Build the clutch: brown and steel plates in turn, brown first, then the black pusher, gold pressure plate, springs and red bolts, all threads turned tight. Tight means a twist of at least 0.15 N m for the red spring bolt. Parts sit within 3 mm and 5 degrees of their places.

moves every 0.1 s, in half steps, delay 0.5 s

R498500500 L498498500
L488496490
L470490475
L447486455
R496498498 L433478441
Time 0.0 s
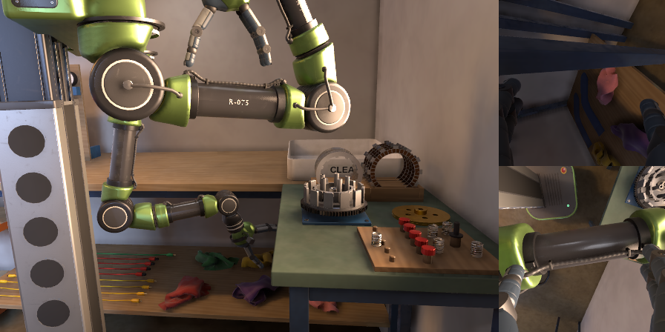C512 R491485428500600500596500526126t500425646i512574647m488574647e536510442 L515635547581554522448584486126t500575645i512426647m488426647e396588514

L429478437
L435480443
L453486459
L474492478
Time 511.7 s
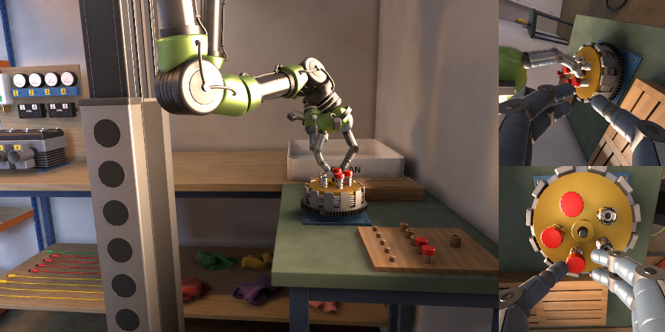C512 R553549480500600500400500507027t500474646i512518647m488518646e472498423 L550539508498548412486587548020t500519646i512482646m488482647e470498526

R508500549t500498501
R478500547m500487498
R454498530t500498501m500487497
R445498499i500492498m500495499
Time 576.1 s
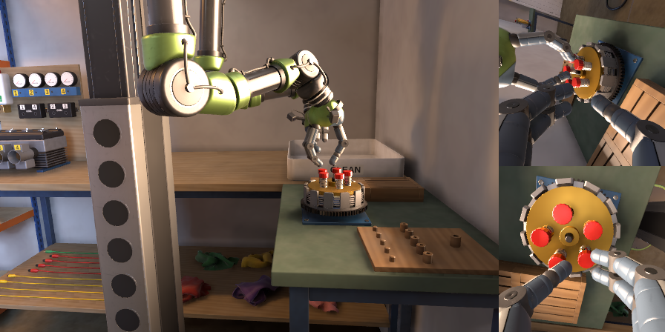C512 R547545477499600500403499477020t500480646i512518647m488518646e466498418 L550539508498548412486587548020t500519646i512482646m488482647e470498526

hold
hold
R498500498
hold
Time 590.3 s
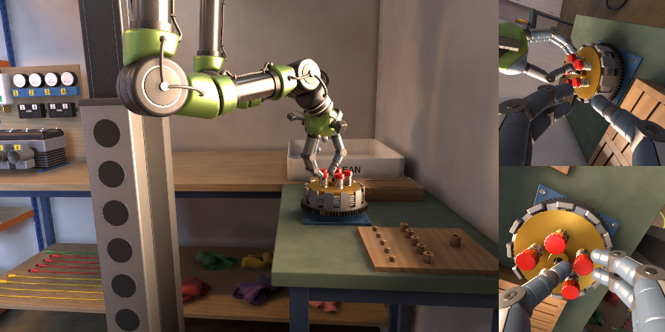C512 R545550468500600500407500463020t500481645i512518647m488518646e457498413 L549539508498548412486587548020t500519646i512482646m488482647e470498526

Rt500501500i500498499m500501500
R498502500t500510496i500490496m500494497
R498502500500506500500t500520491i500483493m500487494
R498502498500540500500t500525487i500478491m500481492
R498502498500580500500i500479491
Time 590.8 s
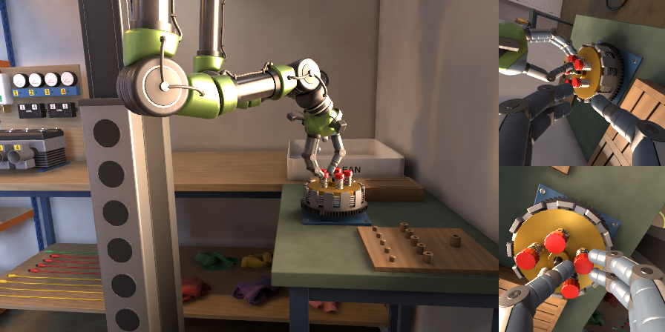C512 R545550468500600500407500463014t500484646i512516647m488514647e458498413 L549539508498548412486587548020t500519646i512482646m488482647e470498526

R498500498500610500500m500483493
R500500498500620498500t500521489i500482492m500486494
R499500496500624498500t500523488i500480491m500484493
R499500496500624498500
R499500496500624500500
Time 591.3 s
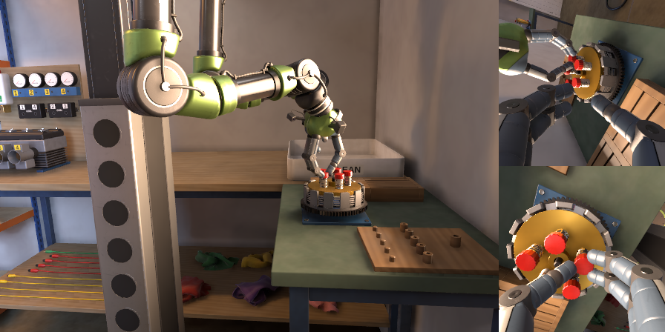C512 R545550468500600500405500469010t500486644i512514646m488512645e458498413 L549539508498548412486587548020t500519646i512482646m488482647e470498526

R499500496498618500500
R500500498498582500500
R500500498498544500500
hold
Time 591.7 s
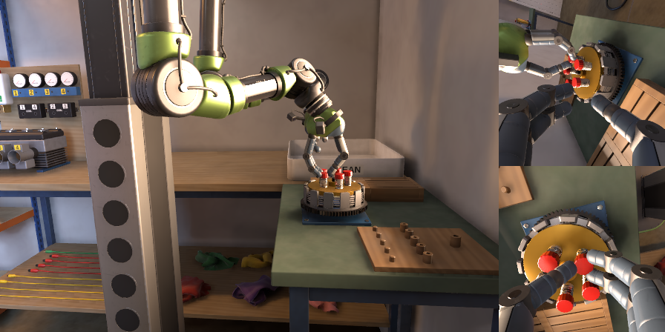C512 R545550468500600500404500527009t500486644i512514646m488512645e464498417 L550539508498548412486587548020t500519646i512482646m488482647e470498526

hold
hold
R498470500t500517492i500485494m500486494
R500446500500494500500t500506497i500495498m500495498
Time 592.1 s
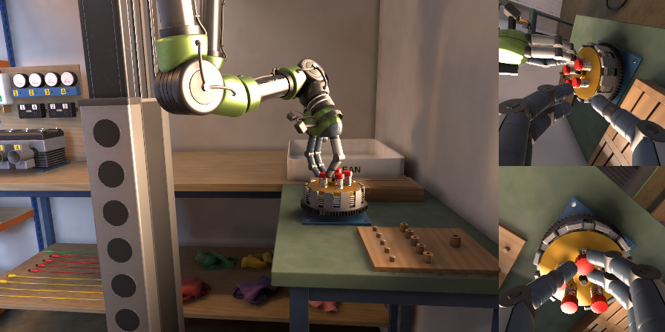C512 R545550467500600500450500586009t500487644i512514646m488512646e473498424 L549539508498548412486587548020t500519646i512482646m488482647e470498526

R515452504500460500500t500499500i500501500m500500499
R531486504500422500500t500488504i500508501m500509502
R541506507500394500500t500489504i500509502m500510503
R546506510500384500500t500493502
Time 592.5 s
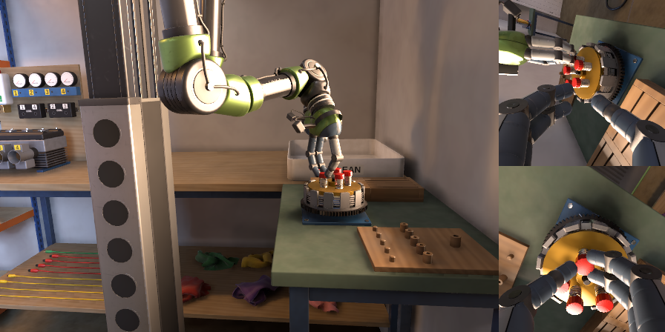C512 R545550467500600500455500589009t500487644i512514646m488513646e473498425 L549539508498548412486587548020t500519646i512482646m488482647e470498526

R546500510500382498500
R548500512500382498500t500498501m500502500
R548498510502382498500t500498501
R544498510502388498500
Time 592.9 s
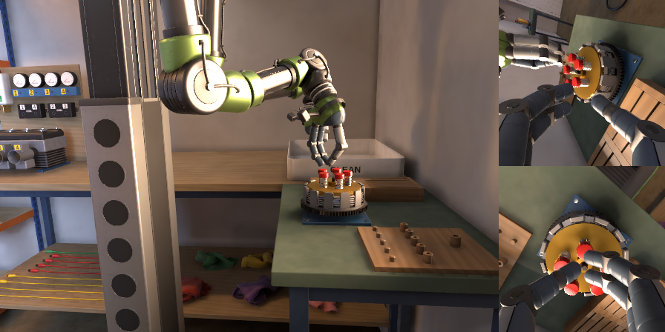C512 R548544468500600500438500578006t500488643i512513645m488511645e473498424 L550539508498548412486587548020t500519646i512482646m488482647e470498526

R527500507502422498500
R506506501502460498500
R492520499
R488532498
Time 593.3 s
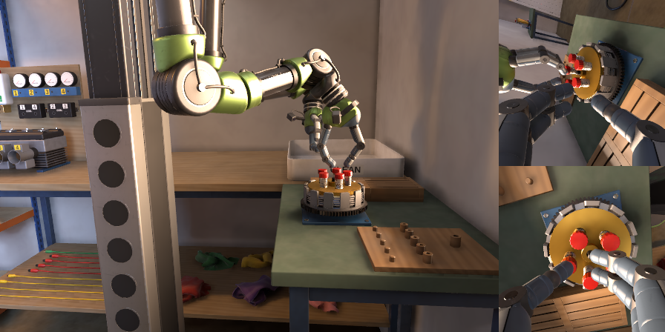C512 R556545470499600499402499520019t500482645i512518646m488518647e471498422 L549539508498548412486587548020t500519646i512482646m488482647e470498526

R492528497
hold
R498504498
Ri500502501
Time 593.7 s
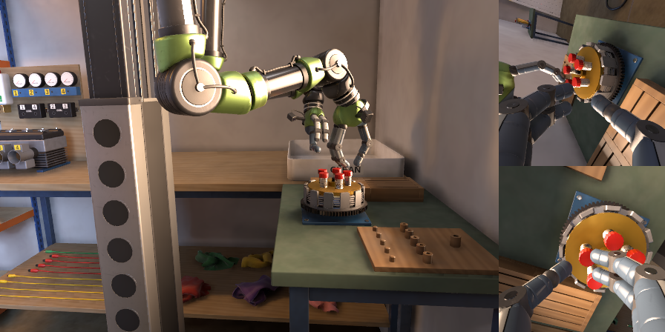C512 R562545471500600499405500469020t500480646i512518646m488518646e471498422 L550539508498548412486587548020t500519646i512482646m488482647e470498526

hold
Rt500504500i500498501m500496500
Rt500505500i500496500
R496500501t500505500i500499500m500496500
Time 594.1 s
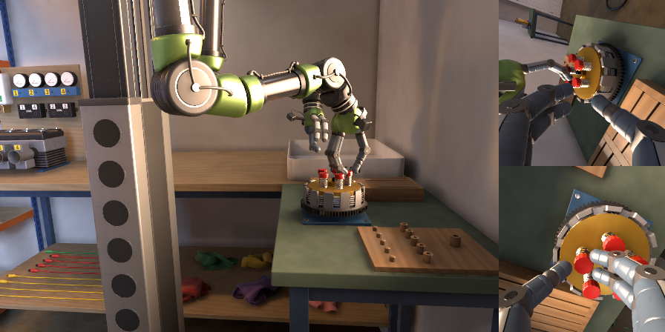C512 R560550471500600500405500468020t500480646i512517646m488518646e470498421 L549539508498548412486587548020t500519646i512482646m488482647e470498526

Rt500501500i500502500m500495500
hold
Rt500502499i500499500m500500499
Rt500512495i500492497m500494497
R498502500t500521490i500485494m500486494
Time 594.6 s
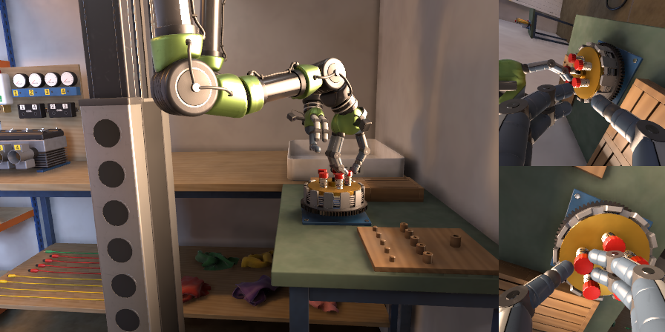C512 R560550471500600499405500468015t500483646i512515647m488516646e470498421 L549539508498548412486587548020t500519646i512482646m488482647e470498526

R498504500500506500500t500526486i500480491m500481492
R498502498500542500500
R498502498500584500500t500524488
R498502498500616500500
R498502496500626498500
R498502496500630498500
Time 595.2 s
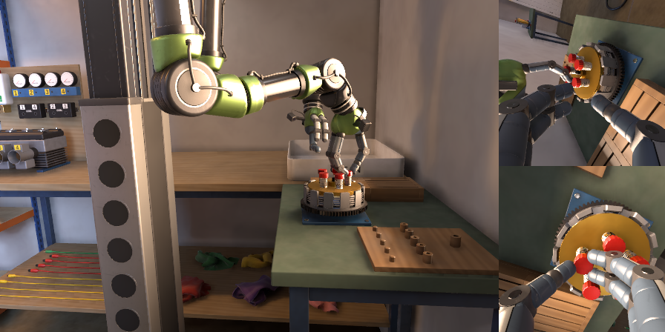C512 R560550471500600500405500468011t500486645i512514646m488513646e470498421 L550539508498548412486587548020t500519646i512482646m488482647e470498526

R498502496500630498500
R498502496500630498500
R498500496500622500500
R498500498498588500500
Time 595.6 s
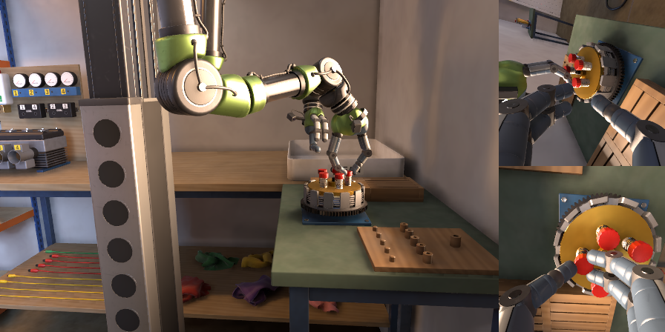C512 R561550471499600500400499506009t500486644i512514645m488512645e472498423 L549539508498548412486587548020t500519646i512482646m488482647e470498526

hold
hold
hold
hold
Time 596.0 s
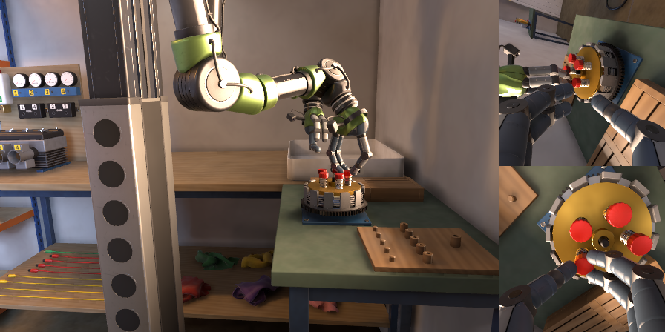C512 R561550470500600501433500574009t500486644i512514645m488512645e481497430 L549539508498548412486587548020t500519646i512482646m488482647e470498526

R498472498t500512495i500490497m500491497
R494448499500496500500t500499500i500499500m500499500
R485452506500464500500t500498500i500501500m500501500
R473484512500428500500t500491503i500506501m500507501
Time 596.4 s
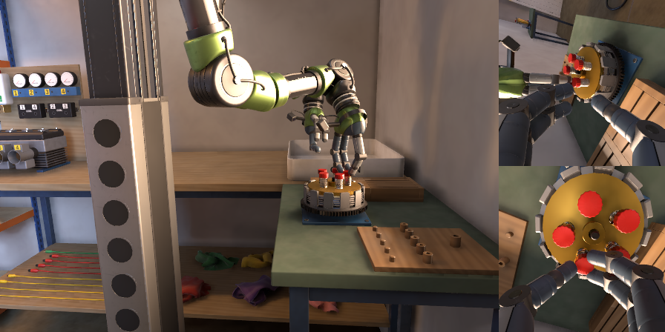C512 R561550470500600500466500594009t500486644i512514645m488512646e486495434 L549539508498548412486587548020t500519646i512482646m488482647e470498526

R464506515500400500500t500493502m500507501
R462506515500390500500m500505501
R462500517500388498500i500502501m500503501
R462498517502390498500t500498500m500502500
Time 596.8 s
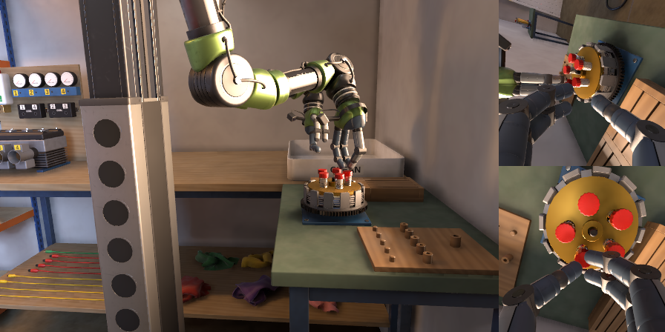C512 R560545470500600500464500593003t500490643i512511645m488509645e486495434 L550539508498548412486587548020t500519646i512482646m488482647e470498526

R462500519502390500500
R462500517500390500500m500501500
R462500517500390500500
R464498515500396498500
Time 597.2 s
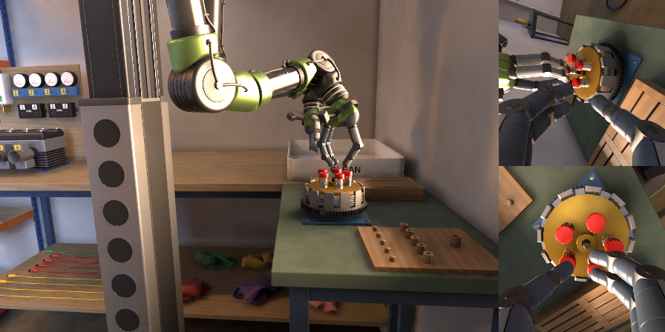C512 R555545473499600500424500565017t500482645i512517646m488516646e477498428 L549539508498548412486587548020t500519646i512482646m488482647e470498526

R479500509502426498500
R494506501
R503522496
R505532495
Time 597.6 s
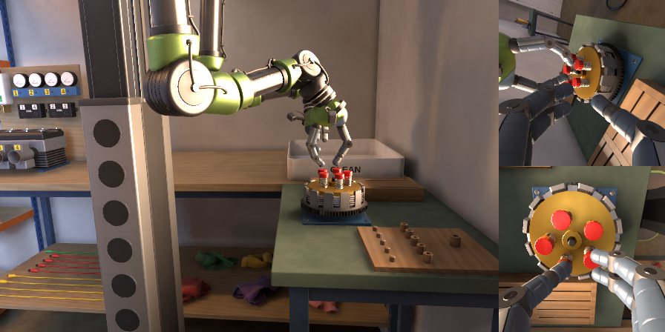C512 R548545476500600499400499494020t500480645i512518647m488518646e468498420 L550539508498548412486587548020t500519646i512482646m488482647e470498526

R502528498
R500514498500500500500
hold
R498500498
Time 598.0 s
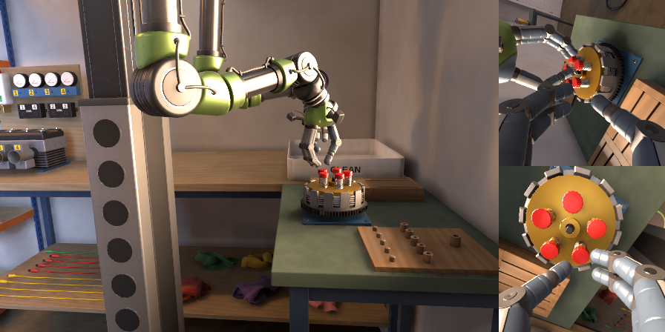C512 R545546478501600500411501455021t500480645i512518647m488518647e463498416 L549539508498548412486587548020t500519646i512482646m488482647e470498526

hold
Rt500503501i500495500m500496500
Rt500504500m500495500
R498498502t500505500i500494500m500495500
